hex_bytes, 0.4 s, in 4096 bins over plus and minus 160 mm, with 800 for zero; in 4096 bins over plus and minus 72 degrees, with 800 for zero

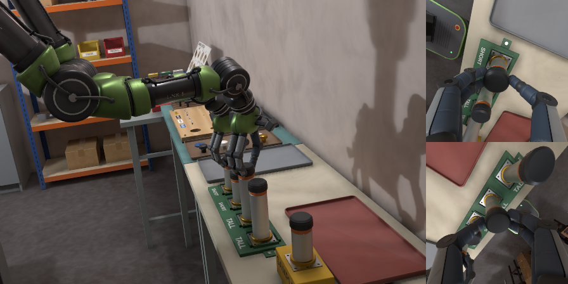R 35 442 1062, -10 99 -10, -60 -14 -79, 35, tips 0 -27 145, 12 26 146, -12 26 146. L -4 494 1255, -5 100 -1, 89 5 46, 35, tips 0 27 145, 12 -25 146, -12 -26 146. Base. Camera 1439, -3 33 94, 99 10 0

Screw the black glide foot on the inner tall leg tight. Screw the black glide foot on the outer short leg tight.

7FC7F47F88027EE89ED6C80080080080080080080080080080580B7F67F38088ABD6480083E80D8007D28108007D680F800800800
